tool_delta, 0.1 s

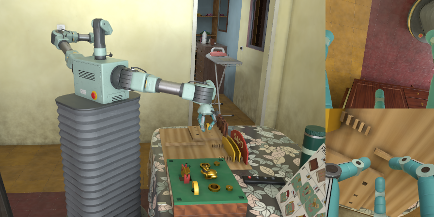R 254 617 1568, 1 100 0, -100 1 -7, 33, tips 0 -25 146, 21 13 146, -21 13 146. L -465 400 2140, 0 100 0, 73 0 -68, 142, tips 0 82 147, 71 -41 147, -71 -41 147. Base. Camera 737, 0 30 95, 100 -1 0

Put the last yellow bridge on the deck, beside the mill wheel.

R420477505501500500499t500500500i500500500m500500500 L500500500 B500500500
